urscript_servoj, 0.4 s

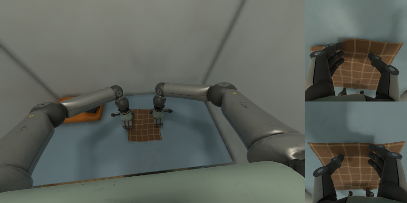R joints 68 18 -99 74 -68 -14 -35, 521 -81 839, -2 2 -100, -100 1 2, 62, tips 0 -40 145, 23 39 147, 0 39 147, -23 39 147. L joints 63 24 -90 75 -73 -21 -44, 525 130 839, 0 0 -100, 100 -4 0, 61, tips 0 40 145, 23 -39 147, 0 -39 146, -23 -39 147. Torso joints 871. Base. Head -6 53. Camera 130 -7 1589, 60 -6 -80, -10 -100 0
servoj([1.1896, 0.3106, -1.7277, 1.2895, -1.1895, -0.2481, -0.6042]) # right
rq_move(130) # right
set_thumb([0.000, -0.040, 0.145]) # right
set_index([0.023, 0.039, 0.147]) # right
set_middle([0.000, 0.039, 0.147]) # right
set_ring([-0.023, 0.039, 0.147]) # right
servoj([1.1029, 0.4192, -1.5695, 1.3156, -1.2658, -0.3597, -0.7658]) # left
rq_move(131) # left
set_thumb([0.000, 0.040, 0.145]) # left
set_index([0.023, -0.039, 0.147]) # left
set_middle([0.000, -0.039, 0.146]) # left
set_ring([-0.023, -0.039, 0.147]) # left
set_torso([0.871])
set_base([0.000, 0.000, 0.0000])
set_head([-0.0987, 0.9188])

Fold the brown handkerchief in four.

servoj([1.1823, 0.3116, -1.7253, 1.2940, -1.1970, -0.2378, -0.5991]) # right
rq_move(129) # right
set_thumb([0.000, -0.041, 0.145]) # right
set_ring([-0.023, 0.040, 0.147]) # right
servoj([1.0976, 0.4230, -1.5690, 1.3210, -1.2771, -0.3517, -0.7607]) # left
rq_move(130) # left
set_thumb([0.000, 0.041, 0.145]) # left
set_base([0.000, 0.000, 0.0001])
